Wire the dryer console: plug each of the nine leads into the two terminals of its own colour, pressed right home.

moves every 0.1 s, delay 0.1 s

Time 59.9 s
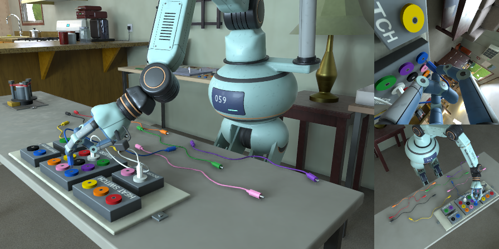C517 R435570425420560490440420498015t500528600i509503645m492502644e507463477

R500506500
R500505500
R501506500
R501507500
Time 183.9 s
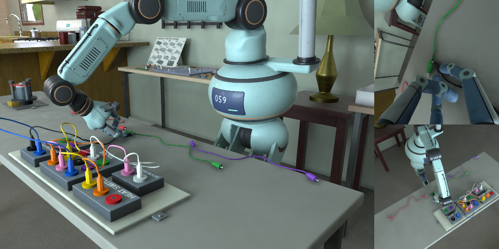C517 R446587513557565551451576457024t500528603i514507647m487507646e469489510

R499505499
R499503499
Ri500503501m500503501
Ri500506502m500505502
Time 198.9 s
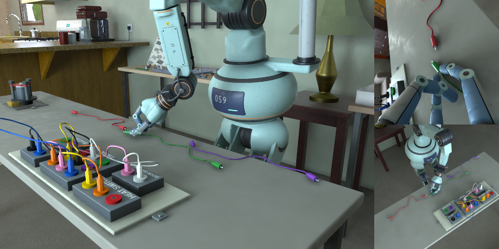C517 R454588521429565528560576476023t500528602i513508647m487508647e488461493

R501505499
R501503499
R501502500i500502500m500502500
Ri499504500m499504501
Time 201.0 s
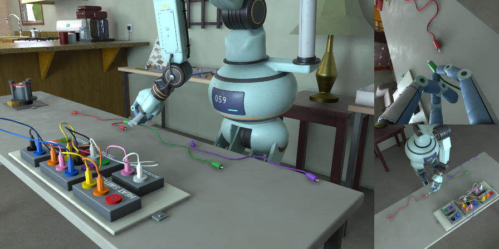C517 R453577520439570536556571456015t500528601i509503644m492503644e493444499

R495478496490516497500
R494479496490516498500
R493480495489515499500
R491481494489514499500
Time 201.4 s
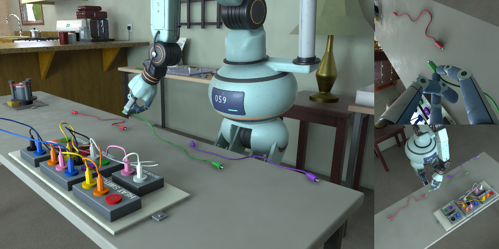C517 R451568518450578538545560434015t500528601i509503644m492503644e496432507

R490482493488514500500
R490483492488514500500
R489484492488514501500
R488485491487513501500
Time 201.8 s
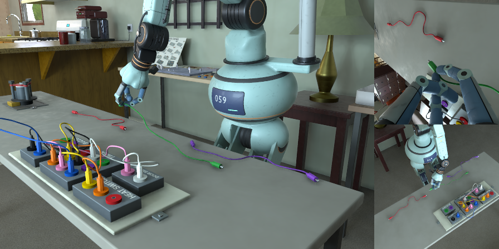C517 R447560515458585533529547416015t500528601i509503644m492503644e499425513

R487487491486513501500
R487489490487513502500
R487490490487512502500
R487491490486512502500
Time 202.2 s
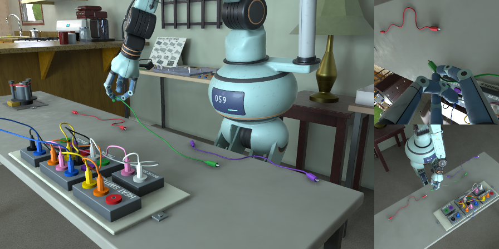C517 R442555510461589523510529405015t500528601i509503644m492503644e500422518

R486492490486511502500
R486493489485511502500
R487494490485511503500
R487495490485510503500
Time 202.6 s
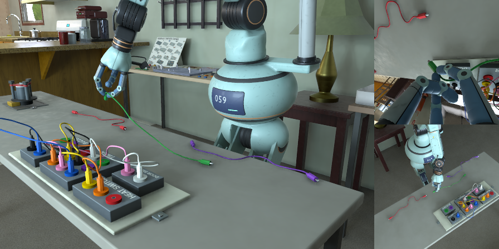C517 R436551506461591510492508401015t500528601i509503644m492503644e500420522

R486496489484510502500
R486497489484509501500
R486498489484509501500
R486499490484509500500
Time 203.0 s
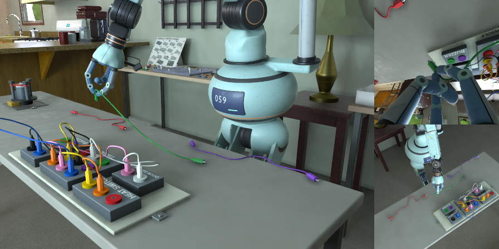C517 R430550501459591494478484404015t500528601i509503644m492503644e498420524

R486501489484509500500
R485502489484509499500
R485504489484508498500
R485505489484508498500
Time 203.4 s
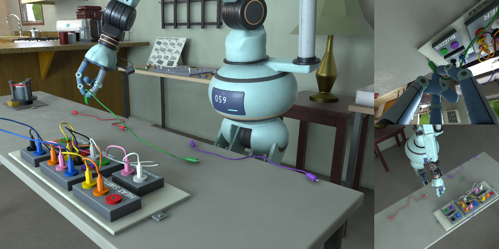C517 R423550495457588479465462414015t500528601i509503644m492503644e494423526

R486508489485508498500
R486510489485509498500
R487513489485509498500
R488516490485508499500
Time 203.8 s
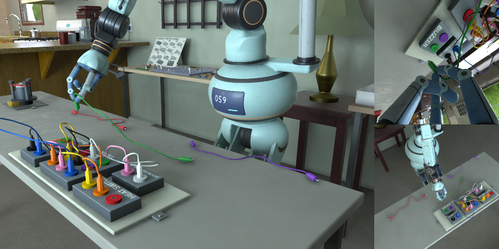C517 R417554490457583465453446430015t500528601i509503644m492503644e487429526

R487522490486507500500
R487527489488506501500
R489527489493503500500
R492523491497501500500
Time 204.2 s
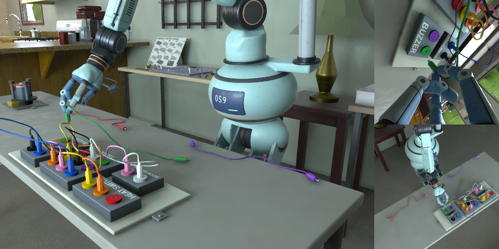C517 R412564485453575454447434447015t500528601i509503644m492503644e479441524

R496513495
hold
hold
hold
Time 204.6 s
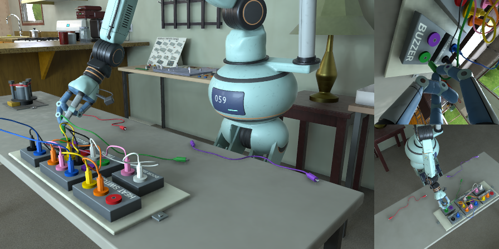C517 R410569483453575453447434448015t500528601i509503644m492503644e477444523

hold
R500503501501500499500
R500507501502499499500
R500508501
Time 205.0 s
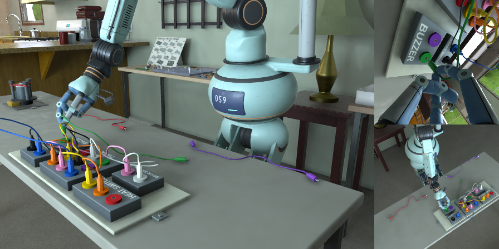C517 R410570483454576454446435446015t500528601i509503644m492503644e476445523

R500506501
R500505500
R500505500
R500506501
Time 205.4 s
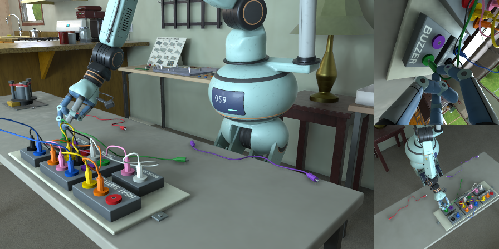C517 R410573484454576454447435446015t500528601i509504644m492504644e475447522

R500506501
hold
R501503500
hold
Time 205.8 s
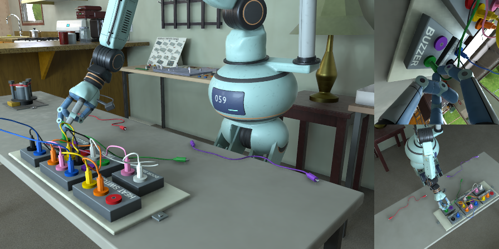C517 R410574484454576454447435446016t500528601i510505644m492504644e475448522

hold
R500501500
hold
R501503500
R501505500
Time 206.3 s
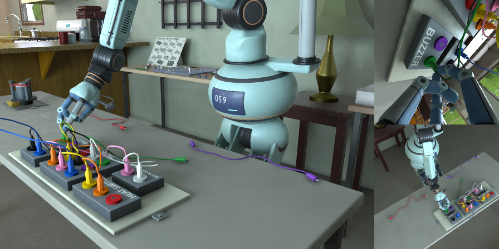C517 R410574484454576454447435446016t500528601i510505644m492504644e475448522

R501506500
R501506501
R502507501t500500501
R502508500
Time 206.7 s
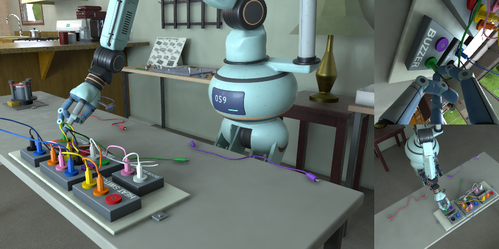C517 R411575484453575454447434446017t500528601i510506645m493506644e474448522

R501508500i487495493m513493492
hold
hold
Rt500500499
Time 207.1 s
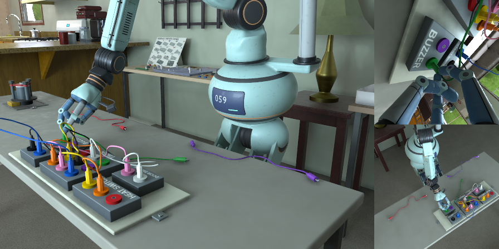C517 R411575484453575454447434447018t500528602i509508644m492507644e474449522

hold
R500504499
R499501498
R499498498
R499497498
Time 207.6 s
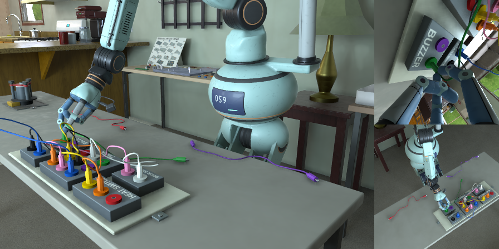C517 R410574484453576454447435446016t500528601i509505644m492505644e475448522

R499497499t500500501
R500498500
Ri488500494m514498493
hold
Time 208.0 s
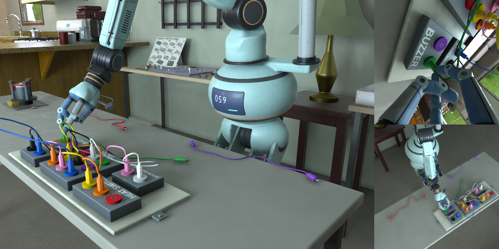C517 R410574484454576454447435446015t500528602i509503644m492503644e475448522

Rt500500499i505503499m496503499
Ri509505499m491505499
Ri509505499
Ri508505500m491505500
Ri501502502m498502502
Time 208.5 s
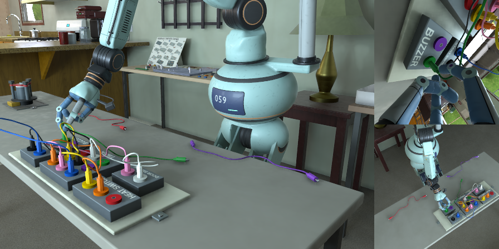C517 R410574484454576454447435446027t500528601i517508642m484507643e475447522

Rt500500501i497500503m502500503
Ri495499503
Ri496499502m504499502
hold
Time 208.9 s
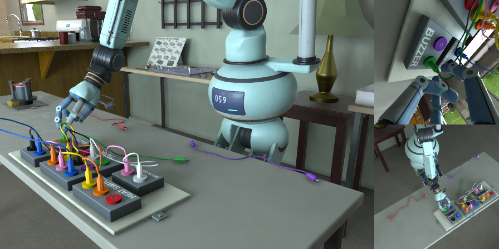C517 R410574484454576454447435446026t500528602i515508646m485508646e475447522

hold
hold
hold
R508488507
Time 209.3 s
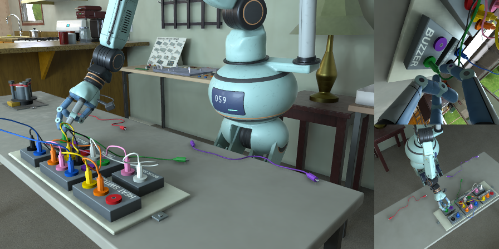C517 R410574484454576454447435446023t500528602i514508646m487507647e475447522

R517476515500501499500
R526471516503504497500
R532475512505508495500
R531483504507511492500
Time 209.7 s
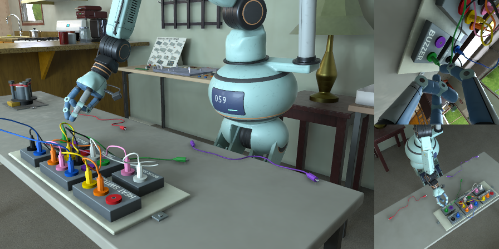C517 R419564489454578458442438447023t500528602i513508646m487507647e484434524

R527491498508513490500
R525497494508513488500
R525500492508513488500
R523502491507513488500
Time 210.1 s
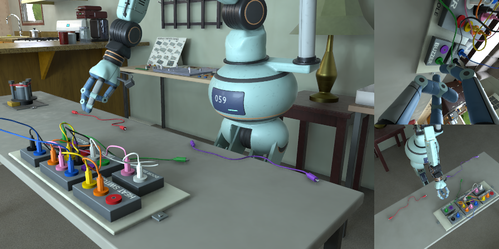C517 R432561488461589478423455455023t500528602i513508646m487507647e492427519

R522504489507512487500
R521506488506512487500
R520506487506512488500
R519506488505511488500
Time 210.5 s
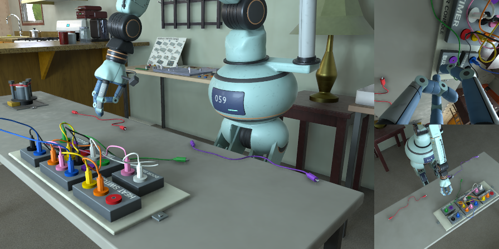C517 R440563484474596490410472466023t500528602i513508646m487507647e495428514

R519507489505511488500
R519507489504511487500
R518507488503510486500
R518507488503510486500
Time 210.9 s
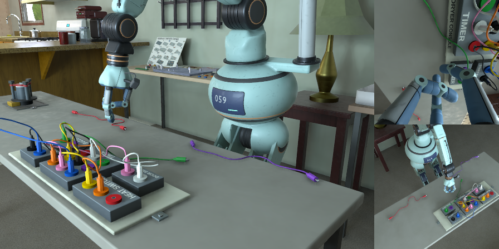C517 R450566479495600500402495482023t500528602i513508646m487507647e494433509

R518507489503510485500
R517507489502509485500
R516507489501508485500
R517507490500508484500
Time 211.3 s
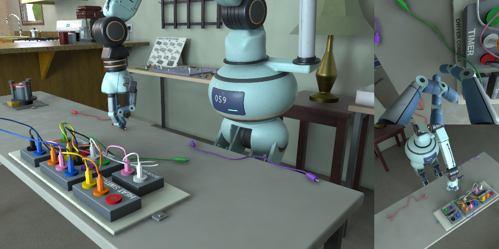C517 R458569475514599503401514495023t500528602i513508646m487507647e491439505

R517508491500508484500
R517508491500508484500
R517508490499507484500
R516509491498507484500
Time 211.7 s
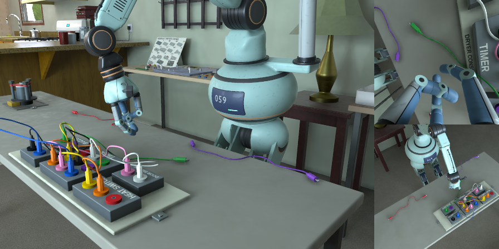C517 R466572470537593500407537506023t500528602i513508646m487507647e486448503

R516509492498506484500
R516510492497506484500
R516511493497506484500
R515512494496505484500
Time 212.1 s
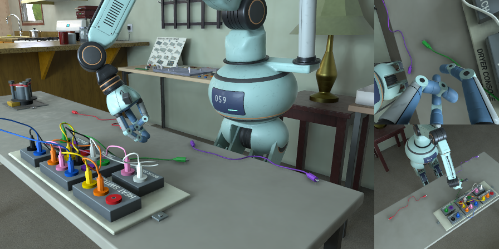C517 R475576466561579492422561513023t500528602i513508646m487507647e481459502

R514513495496504485500
R512514496497503488500
R511513497498503491500
R507507499498502495500
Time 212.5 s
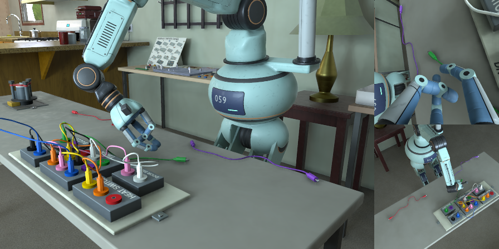C517 R481582464573566485435575514023t500528602i513508646m487507647e477470502

R502502500
hold
hold
R513504498500498500500
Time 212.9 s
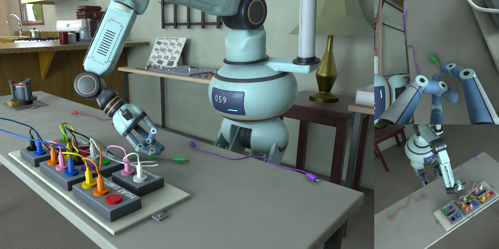C517 R481582464574565484436576513023t500528602i513508646m487507647e477471502

R525508495500496500500
R524510495
R516509497
R509508499
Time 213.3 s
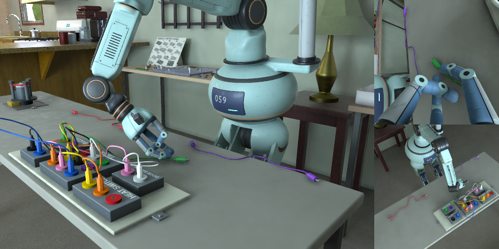C517 R490585462575565487436576511023t500528602i513508646m487507647e480471498

R505508500
R501506500
R499505500
Rm500501500
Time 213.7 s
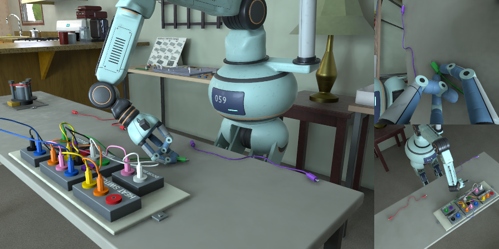C517 R491588462575565487436576511023t500528602i513507646m487506647e479473497

Ri500503501m500504500
Ri500505503m499507501
Ri501507503m499509501
Ri490499499m510500498
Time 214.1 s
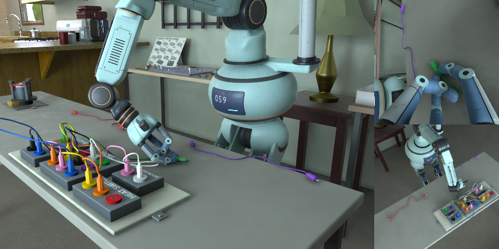C517 R491589462575565486436576511022t500528602i513506646m487506646e479473497

R500502500i479492487m519493489
Ri480493488m518493490
Ri484496490m513496492
Ri486500493m513499493
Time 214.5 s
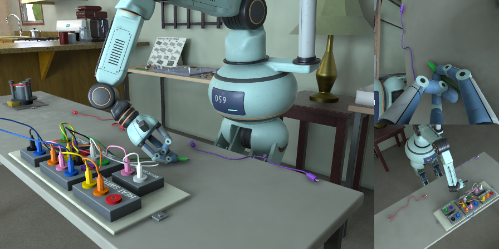C517 R491589462575565486436576511014t500528602i508501644m491503644e479474497

Ri486501493
hold
hold
hold
hold
